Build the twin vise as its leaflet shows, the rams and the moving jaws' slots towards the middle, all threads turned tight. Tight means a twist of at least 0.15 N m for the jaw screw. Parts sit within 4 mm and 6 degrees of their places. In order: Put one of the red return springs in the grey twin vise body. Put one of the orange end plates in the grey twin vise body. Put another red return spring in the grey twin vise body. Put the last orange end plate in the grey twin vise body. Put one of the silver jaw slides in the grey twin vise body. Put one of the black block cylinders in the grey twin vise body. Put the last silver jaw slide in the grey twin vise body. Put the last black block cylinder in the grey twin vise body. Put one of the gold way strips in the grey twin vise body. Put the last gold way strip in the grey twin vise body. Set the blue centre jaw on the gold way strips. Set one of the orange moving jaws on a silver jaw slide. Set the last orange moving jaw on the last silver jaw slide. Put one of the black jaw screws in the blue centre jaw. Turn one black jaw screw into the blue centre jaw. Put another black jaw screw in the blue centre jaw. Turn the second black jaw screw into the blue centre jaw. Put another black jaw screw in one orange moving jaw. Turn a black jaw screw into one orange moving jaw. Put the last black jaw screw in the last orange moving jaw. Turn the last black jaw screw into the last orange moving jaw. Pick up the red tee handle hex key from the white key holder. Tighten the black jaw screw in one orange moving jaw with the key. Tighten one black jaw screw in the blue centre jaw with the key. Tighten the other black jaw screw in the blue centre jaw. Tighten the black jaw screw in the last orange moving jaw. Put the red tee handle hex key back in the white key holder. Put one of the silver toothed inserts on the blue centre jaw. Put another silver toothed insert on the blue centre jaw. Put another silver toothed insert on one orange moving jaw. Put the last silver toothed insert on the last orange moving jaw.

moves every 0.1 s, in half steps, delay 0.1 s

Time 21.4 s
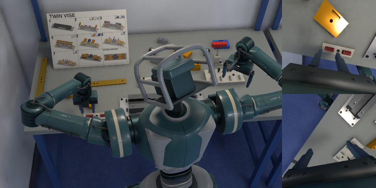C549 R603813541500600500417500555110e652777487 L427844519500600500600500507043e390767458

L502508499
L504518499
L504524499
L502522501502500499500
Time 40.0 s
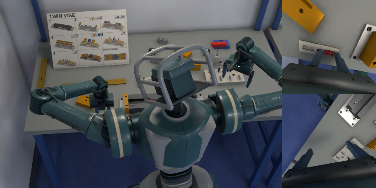C549 R603813541500600500417500555110e652778487 L445851521499600500600501508042e395768473

hold
hold
L500482500
L500452500
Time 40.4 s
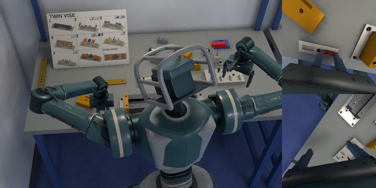C549 R603813541500600500417500555110e652777487 L445851521499600501600501508033e395766473

L522428504
L557418511
L590432519498500501500
L615460525e563460589
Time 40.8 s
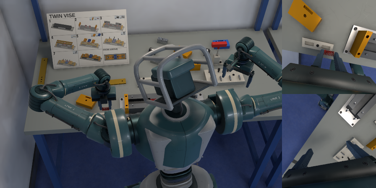C549 R603813541500600500417500555110e652777487 L453835522499600502600501508033e400759478

L623484527
L628494528
L630498529499500498500
L630500527e600500579
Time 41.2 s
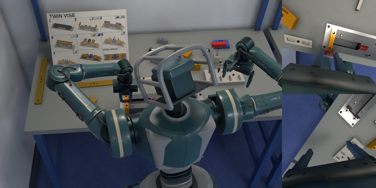C549 R603813541500600500417500555110e652778487 L480831528498600500600502508033e419755499

L628502528e605498567
L628502528501500498500e613504558
L626502530e613512548
L626506528e612518538
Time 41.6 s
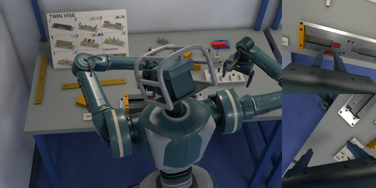C549 R603813541500600500417500555110e652778487 L507832534499600500600501508033e444756512

L606518525e599522527
L573534517e571526516
L539534512
L512522507
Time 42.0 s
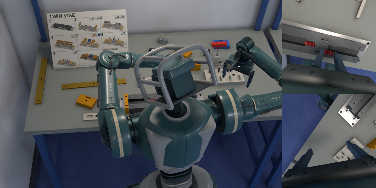C549 R603813541500600500417500555110e652778487 L527837539499600500600501508033e460761517

hold
L498502501
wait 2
L499502502
L499504502
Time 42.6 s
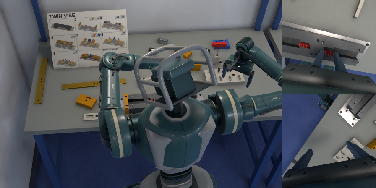C549 R603813541500600500417500555110e652778487 L528838539500600500600500508033e461762517

L500506500498502501500
L500508500
L500510500
L500512500
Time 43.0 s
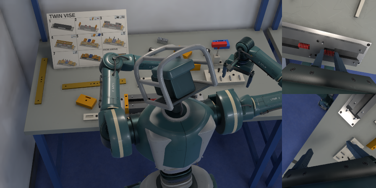C549 R603813541500600500417500555110e652778487 L528840539499600500600501507033e461763517

L500512500
L500512500
L498512501
L498510501
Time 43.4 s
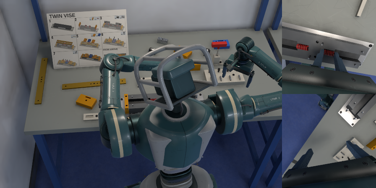C549 R603813541500600500417500555110e652778487 L528842539499600499600501507033e461765517

L498506501
hold
hold
R500500500500500500460 L500502500500500500510
R500500500500500500460 L500502500500500500506
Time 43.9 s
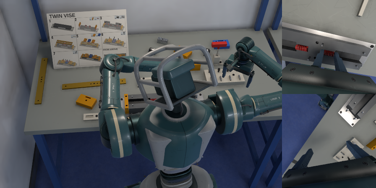C549 R603813541500600500417500555110e652778487 L528843539499600500600501507034e461765517

R500500500500500500460 L500500500
R500500500500500500460
R500500500500500500460
R500500500500500500460
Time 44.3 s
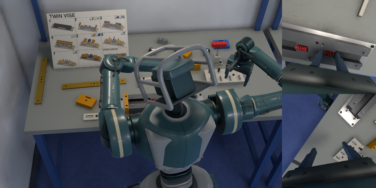C549 R603813541500600500417500555075e652778487 L528844539499600500600501507039e461765517

R500500500500500500463
hold
hold
hold
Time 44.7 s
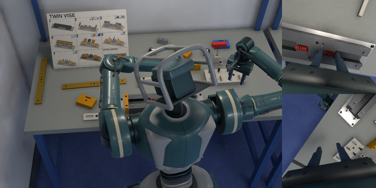C549 R603813541500600500417500555039e652778487 L528843539499600500600501507039e461765517

hold
hold
R492504510500504500500
R477512531500510500500 L500498500
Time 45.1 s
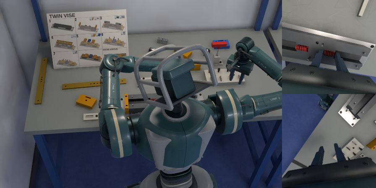C549 R602813542500600500417500556034e652777488 L528843539499600500600501507039e461765517

R461522556500518500500 L500484500
R447530579500528500500 L496460499
R437534590500536500500 L476446494499496498500
R432536595502542499500e441458597 L440446485500492500500
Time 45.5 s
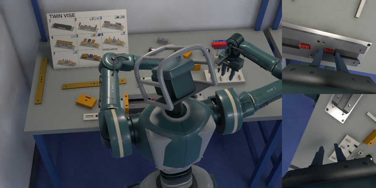C549 R592819557500600499430500571034e645769504 L525836539500600500600500508039e458761516

R431536597502546499500e431464595 L409454479500490500500
R432536595502548499500e425474589 L394464475500488500500
R432536595502550499500 L389470474498486501500
R433536597502548499500 L389472472498484501500
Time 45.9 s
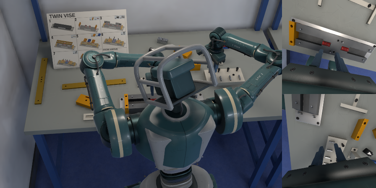C549 R577827578500600499459501591034e628763524 L504827534500600500599500517039e437754509

R433536597502544499500 L389474472498484501500e403480439
R434536594502542501500 L389474472498484501500e406480430
R441536582504534501500 L389472474498484501500
R459538561504524499500 L387472475500484500500
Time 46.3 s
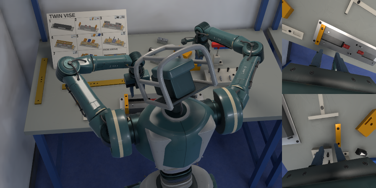C549 R563834597500600499488501599034e607766538 L480821528501600500596499528039e416750494

R475530538502514499500 L387474473501486502500
R490514515 L389474472499486502500
L391472474498486501500e439510407
L391474474498488501500e447514404
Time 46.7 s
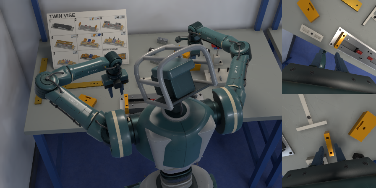C549 R559838602500600500494500600034e601769541 L457815522501600501592499539039e399752474

L403482477498490501500e459520418
L425498483499492502500e474522443
L454508490e484516465
L480508495501498502500
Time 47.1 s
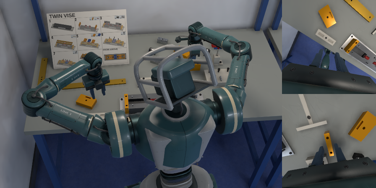C549 R560838602500600500494500600034e601769541 L441814518501600500590499544039e393757460

hold
hold
R502512501501502502500
R505524503502504501500
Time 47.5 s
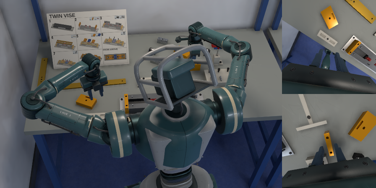C549 R560839602499600500494500600034e602770541 L440814518500600501590500544039e393757460

R504526501
R502524499
R500522500
R500522500
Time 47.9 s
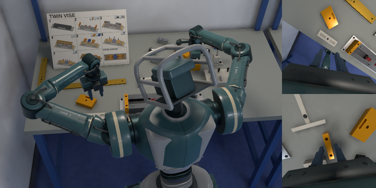C549 R560845602499600501496499600034e602772541 L440814518500600501590500544039e393757460

R500516500
R500510500
hold
hold
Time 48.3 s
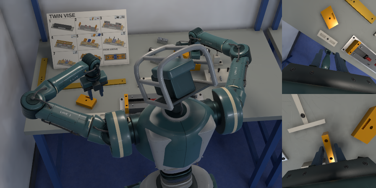C549 R560847603499600501496499600034e601774541 L440814518500600501590500544039e393757460

hold
R500500500500500500475
hold
hold
hold
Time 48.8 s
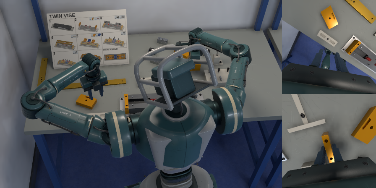C549 R560847603499600501496499600018e601774541 L440814518500600501590500544039e393757460

hold
hold
R499486498500496500500
R499462498500490500500
R500438484501476502500
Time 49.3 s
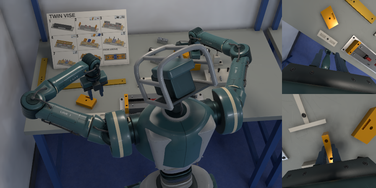C549 R560844602499600501492499600017e602772541 L440814518500600501590500544039e393757460

R500424454499456502500
R503432427498438501500
R503452406499426498500e566466461
R504472391498418499500e566480459
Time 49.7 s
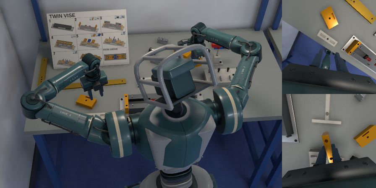C549 R561830588499600501451498587017e614764535 L440814518500600501590500544039e393757460

R502486385498412501500e561490459
R503494387498412501500
R502498385498414501500
R503500387498418501500
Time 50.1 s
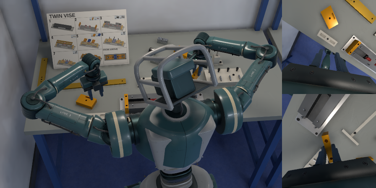C549 R561828563499600501408499540017e627764526 L440814518500600500590500544039e393757460

R503502389498426499500
R503508406498442499500
R501520434498460501500e518504483
R500524463498476501500
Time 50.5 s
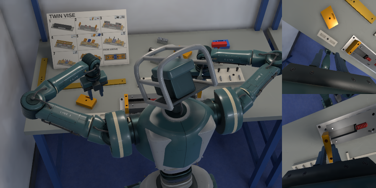C549 R562831544499600500400499497017e633765520 L440814518500600501590500544039e393757460

R500516485500490500500
R501508496
hold
hold
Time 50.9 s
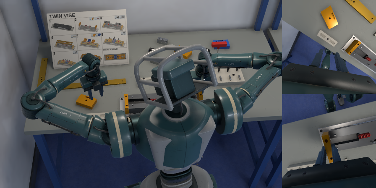C549 R562833542499600500400499493017e633766520 L440814518500600501590500544039e393757460

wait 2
R502502501502502499500
R504504501
R502508499502502499500
R500510500
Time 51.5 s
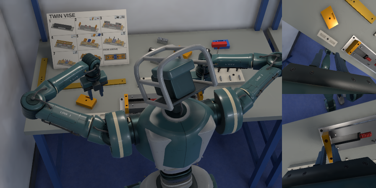C549 R563835542500600502400500494017e634766519 L440814518500600501590500544039e393757460

R500510500
R500510500
R500512500
R500510500
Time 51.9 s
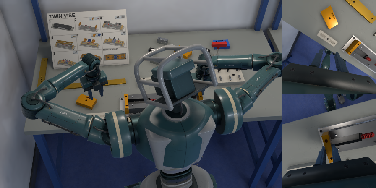C549 R563837542500600502400500494017e634767520 L440814518500600501590500544039e393757460

R500510500
R499510498
R499510498
R500510500
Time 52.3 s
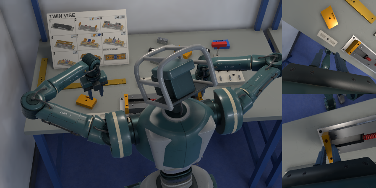C549 R563840542500600502400500494017e633768520 L440814518500600501590500544039e393757460

R500510500
R500510500
R500510500
R500510500
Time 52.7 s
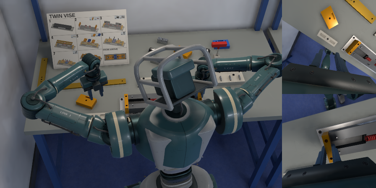C549 R563842542500600502400500494017e633769521 L440814518500600501590500544039e393757460

R500510500
R500510500
R500510500
R500510500
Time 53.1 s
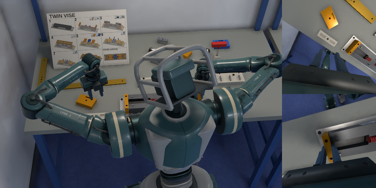C549 R563844542500600502400500494017e633770521 L440814518500600501590500544039e393757460

R499510498
hold
hold
R500502500500500500515
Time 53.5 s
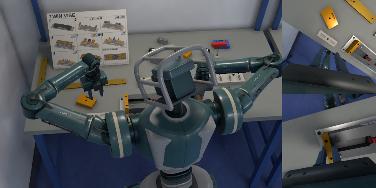C549 R562846542500600502400500494017e632770522 L440814518500600501590500544039e393757460

R500500500
R500498500
R500490500
R500468500
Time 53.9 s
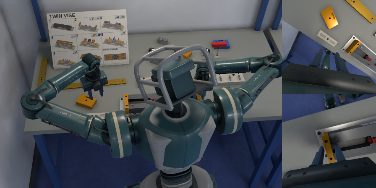C549 R562845542500600502400500494032e632770521 L440814518500600501590500544039e393757460

R499446504500506500500
R505444526500534500500
R513458548500566500500e498480499
R516482560500584500500e489486507
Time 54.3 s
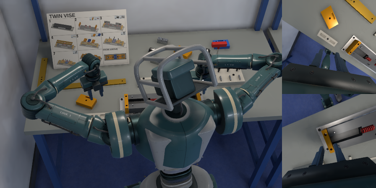C549 R564834547500600502402500519032e633767520 L440814518500600501590500544039e393757460

R515500562499592498500e491492511
R514510560500594500500
R514512560500594500500
R513520555500582500500
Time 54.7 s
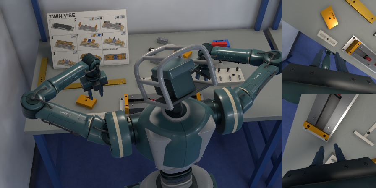C549 R567835561500600500437500578032e630766523 L440814518500600501590500544039e393757460

R510524545502564499500
R507516527502536499500
R503506510
hold
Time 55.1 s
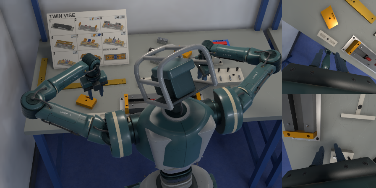C549 R568839567500600500464500593032e629768525 L440814518500600501590500544039e393757460

R499500498500500500500
hold
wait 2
B502498508
B505495522
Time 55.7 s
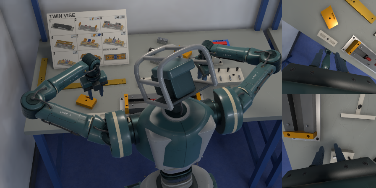C549 R568839567500600500464500593032e628768526 L440814517500600501589500545039e393757459

B509492539
B512489552
B514487562
B516486567
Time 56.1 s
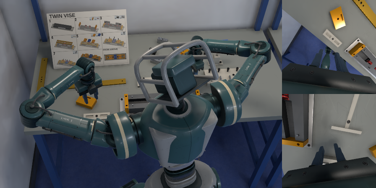C549 R552839578500600500450500587032e618768546 L432814510500600501582500557039e395757445

B517485569
B516486568
B515487562
B512489552
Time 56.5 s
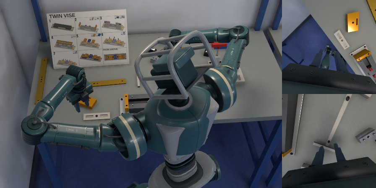C549 R527839590500600500434500575032e599768571 L425814498500600501569500573039e401757428

B509492540
B506495525
hold
hold
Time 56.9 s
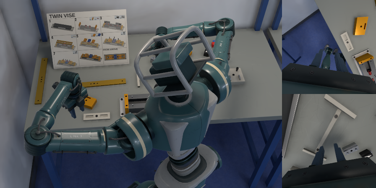C549 R517839593501600500428500569032e589768581 L422814493500600501562500578039e404757421

hold
hold
hold
hold
R499500504500506500500
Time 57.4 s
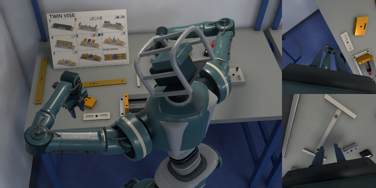C549 R517839593500600500428500569032e590768580 L422814493500600501562500578039e404757421

R497502526500530500500
R492502548500560500500
R491504558500582500500
R491504560502592499500
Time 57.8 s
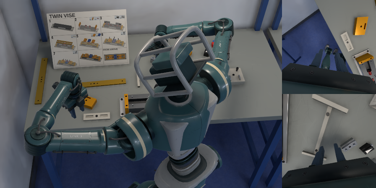C549 R516839598500600500446500584032e588768581 L422814493500600501562500578039e404757421

R491504558502596499500e474494505
R491504558502596499500
R492510554502584499500
R494518545502568501500
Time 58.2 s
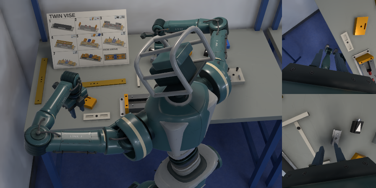C549 R514840612500600499521500598032e580769583 L422814493500600501562500578039e404757421

R495514528502540501500
hold
R500500500
hold
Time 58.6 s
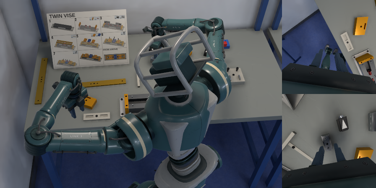C549 R513842617500600500545500589032e578770583 L422814494500600501562500578039e404757421

R500500500500500500500
hold
R498502499
R495504497
R491506498
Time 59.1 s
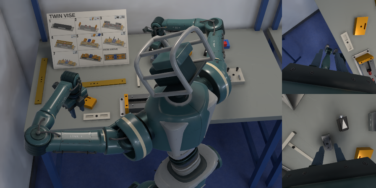C549 R513842617500600500545500589032e578770583 L422814493500600501562500578039e404757421

R491506498499500502500
R493512498
R498524501
R500526500
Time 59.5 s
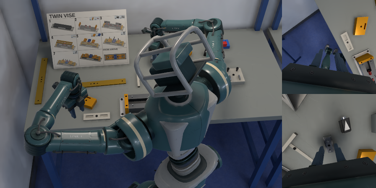C549 R511845617499600499545501589032e577771583 L422814493500600501562500578039e404757421

R500520500
R500510500
hold
hold
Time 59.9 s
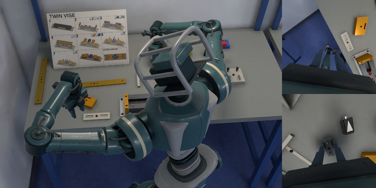C549 R511848617499600499545501589032e576772583 L422814493500600501562500578039e404757421

R500500500500500500477
hold
hold
hold
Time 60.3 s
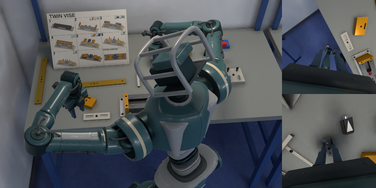C549 R512848617499600499545501589019e576772583 L422814493500600501562500578039e404757421

R499496498500498500500
R497474490500484500500
R494452477500466500500
R488450449500440500500
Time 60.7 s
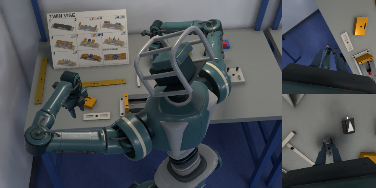C549 R511844614499600499533501594019e578770583 L422814494500600500562500578039e404757421

R486466425500416500500e514480496
R484478417500404500500e510486497
R483484422498402501500e504492499
R485490428498404499500e500496500
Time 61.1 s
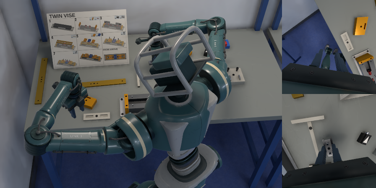C549 R508838598500600500466500594019e580767583 L422814494500600501562500578039e404757421

R486490431498402499500e492494500
R486490433498402501500e492492500
R487490435498402501500e490494501
R487490435500402500500e488494501
